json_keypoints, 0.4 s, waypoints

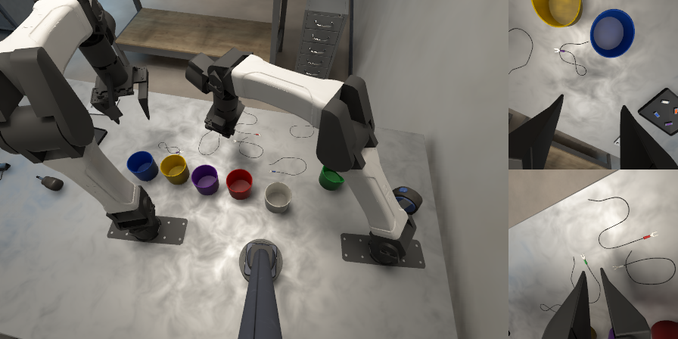R 389 120 91, 24 16 -96, -26 -94 -22, 20. L 304 362 147, 4 0 -100, -27 96 -1, 75. Camera -94 6 628, 49 5 -87, 9 -100 0
{"right": {"points": [359.8, 101.0, 206.0, 393.8, 139.1, 95.6, 383.5, 101.9, 86.7]}, "left": {"points": [298.4, 362.3, 266.4, 290.7, 408.2, 146.0, 316.7, 316.8, 147.1]}}

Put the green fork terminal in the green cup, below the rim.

{"right": {"points": [356.9, 145.0, 177.4, 391.4, 185.1, 67.9, 387.2, 146.6, 59.6]}, "left": {"points": [298.9, 362.7, 266.2, 291.5, 408.5, 145.7, 317.1, 317.1, 146.8]}}
